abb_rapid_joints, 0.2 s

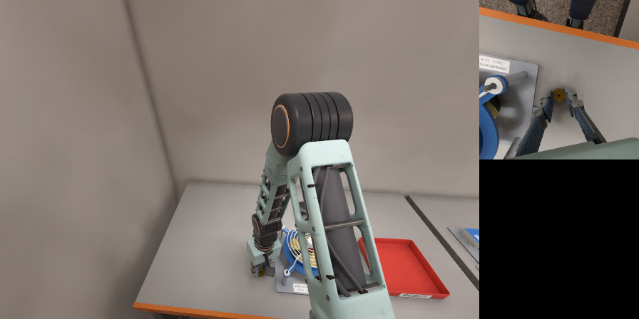R joints -16 41 2 131 -10 9 0, 359 104 825, 0 0 -100, -46 89 0, 27. Torso joints 422. Base. Camera 6 144 1575, 81 9 -58, 11 -99 0
MoveAbsJ [-15.9,41.1,2.0,130.6,-9.8,8.7,-0.4], vmax, fine, tool0;
g_MoveTo 26.9;
Set_torso [422.5];
Set_base [0.0,0.0,0.0];

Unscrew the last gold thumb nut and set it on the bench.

MoveAbsJ [-16.0,41.3,1.9,130.7,-10.1,8.3,-0.6], vmax, fine, tool0;
g_MoveTo 41.4;
Set_base [-0.2,0.1,0.0];
